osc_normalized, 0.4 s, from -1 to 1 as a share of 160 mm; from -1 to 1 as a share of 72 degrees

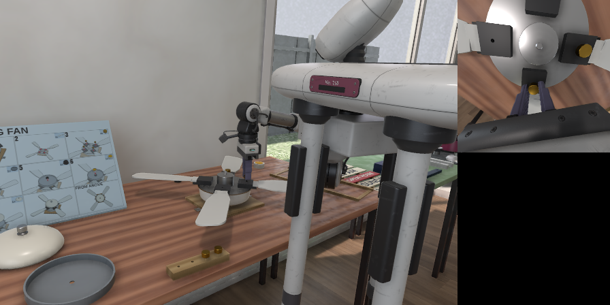R 497 114 113, 0 -4 -100, 98 -19 1, 20. Base. Camera -510 637 490, 88 -39 -25, -40 -92 4

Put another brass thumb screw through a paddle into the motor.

[-0.001, 0.000, -0.027, 0.000, 0.000, 0.000, 0.78, 0.000, 0.000, 0.000]
